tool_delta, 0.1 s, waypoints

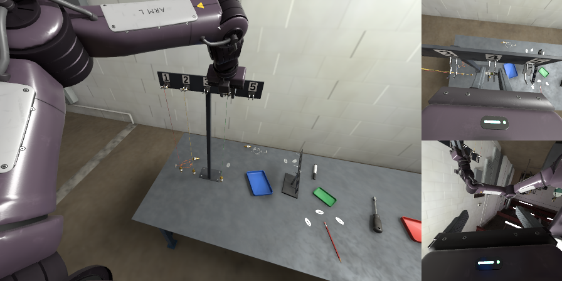R 192 27 69, -75 7 66, -61 30 -73, 110. L 60 263 537, 14 84 53, 97 0 -26, 29. Base. Head 15 42. Camera 889, 0 67 74, 100 0 0

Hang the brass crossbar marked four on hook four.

R500500501500500500500 L500499501499500501491
